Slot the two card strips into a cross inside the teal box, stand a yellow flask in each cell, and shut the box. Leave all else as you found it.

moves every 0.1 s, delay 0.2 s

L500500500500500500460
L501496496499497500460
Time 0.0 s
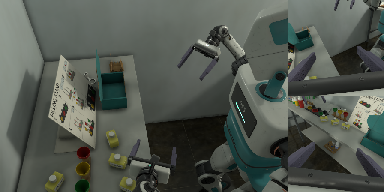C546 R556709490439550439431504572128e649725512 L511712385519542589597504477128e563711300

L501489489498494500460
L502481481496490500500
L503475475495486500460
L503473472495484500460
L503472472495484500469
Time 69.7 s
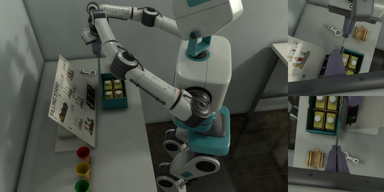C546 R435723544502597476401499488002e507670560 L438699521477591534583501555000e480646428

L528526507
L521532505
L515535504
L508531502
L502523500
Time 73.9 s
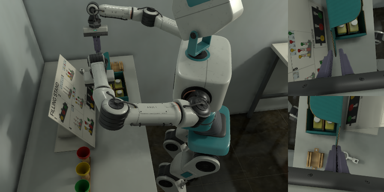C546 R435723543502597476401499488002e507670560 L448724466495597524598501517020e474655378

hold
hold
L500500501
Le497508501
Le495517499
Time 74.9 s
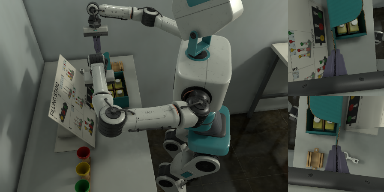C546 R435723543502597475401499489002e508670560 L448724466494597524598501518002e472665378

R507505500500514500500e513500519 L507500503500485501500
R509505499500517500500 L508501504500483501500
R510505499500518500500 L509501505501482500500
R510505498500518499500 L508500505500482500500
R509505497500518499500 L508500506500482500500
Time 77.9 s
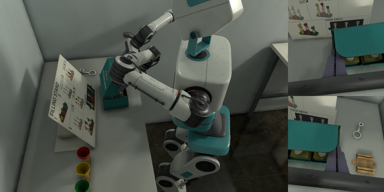C546 R458733532434574488484501599002e554678593 L467733485435575488481499598002e478654431

L501502501499501502500
R501504500500500499500
R500504500
L500500501501500500500
hold
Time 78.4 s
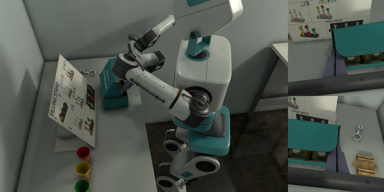C546 R459734532428568487482501598002e560681594 L468735485429569487482500598002e480655436

hold
L501500500500501500512
hold
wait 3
L499500500
L502497501
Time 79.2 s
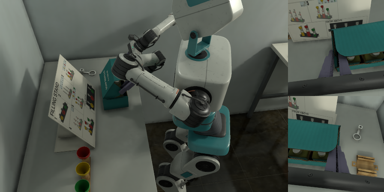C546 R459734532428568487482501598002e560681594 L468735485429569487482500598014e480655436

L511489502
L517485495500502499486
L515491476500508496500
L509498460501513493500
L505502455501516492500
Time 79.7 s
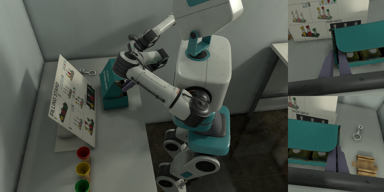C546 R459734532428568487482501598002e560681594 L473731483430570490485500599014e480651432

L500502460499516492500
L489499475498516493500e494493436
L477497491499517493500
L468495505499517494500
L462493514498517495500
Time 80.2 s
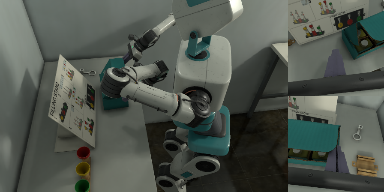C546 R459734532428568487482501598002e561681594 L472730465440579510517500599000e474648396

L461492520498518496500
L465493524498518497500e500505487
L471495525498518497500e499503498
L478497527498519497500e498504503
L486498528499519498500
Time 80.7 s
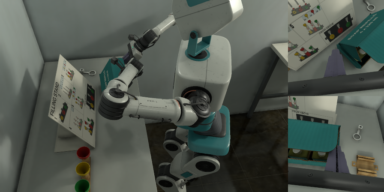C546 R459734532428568487482501598002e560681594 L452727474453585525548500588000e474651385

L491499528499518498500
L493500529498518498500
L494501529498518498500
L495501529498519499500
L496501527498518499500
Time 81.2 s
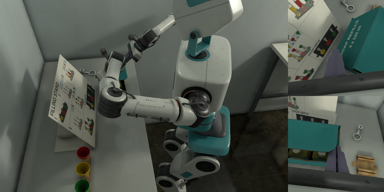C546 R459734532428568487482501598002e561681594 L446726488467588535573500569000e472654390

L497502523498514499500
L499504517499510500500
L504509509500505500500
R500503500501500498512 L506511503500502500500
L504507500
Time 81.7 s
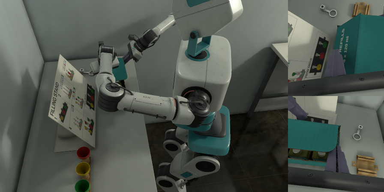C546 R459734532428568487482501598002e561681594 L445727502481590539590500544000e470660402

R500503500
hold
R503497501
R512488503
R519486501499500497486
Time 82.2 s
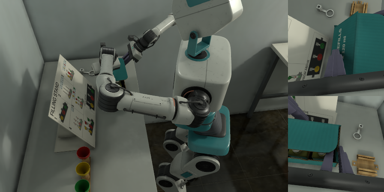C546 R459735532429570487482500598014e560681594 L446729502481590540590500543000e469661401

R522495494497500491500
R521504489495499485500
R518506487495498482500
R514503489495498482500e484491497
R512502490494498482500e482491496
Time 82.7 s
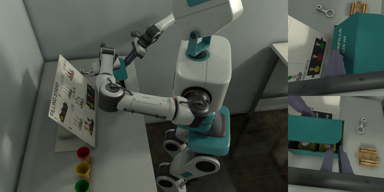C546 R470733530441579483482508598000e562678594 L446729502481590540590500543000e469661401

R512500490494497482500e482493496
R512498490494496482500
R511496490494496483500
R512496489495495483500
R513495489495495483500 L501503500
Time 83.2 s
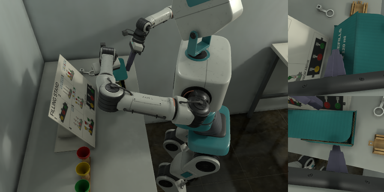C546 R476733524469591472482524596000e554675593 L446729502481590540590500543000e469661401

R513494489495495483500 L503505500
R511494490495495485500 L506506501
R508495492496495489500 L508508501
R506497495497497493500 L508508501
L507507501
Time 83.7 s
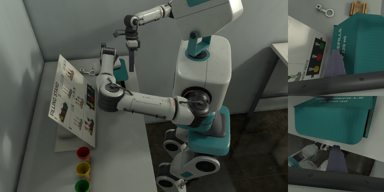C546 R483729518503592460483540590000e541674588 L448730503481590540590500543000e469661402

L505506501
L504504501
hold
L502502500
hold
